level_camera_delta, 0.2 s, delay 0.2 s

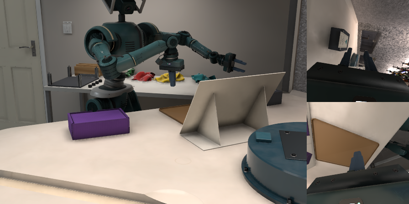R 92 368 1660, 8 99 13, -86 0 50, 0. L 531 362 2071, 73 18 -66, 7 -98 -20, 36. Base. Camera 542, 0 27 96, 100 1 0

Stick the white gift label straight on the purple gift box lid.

R500500500 L534513513500495500500 B500500500
